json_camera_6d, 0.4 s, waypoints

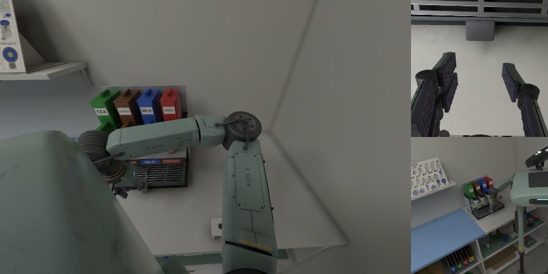R -259 194 498, -1 67 74, 100 -4 5, 55. Base. Head 42 38. Camera 546, 0 -79 -62
{"arm": {"position": [-0.259, 0.194, 0.498], "rotation": [-0.059, -0.740, 0.670, 0.998, -0.037, 0.047], "gripper": 0.055}, "base": [0.000, 0.000, 0.000], "head": [0.732, 0.663]}

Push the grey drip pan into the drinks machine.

{"arm": {"position": [-0.255, 0.209, 0.434], "rotation": [-0.052, -0.786, 0.616, 0.999, -0.034, 0.042], "gripper": 0.090}, "base": [0.000, 0.000, 0.000], "head": [0.732, 0.663]}
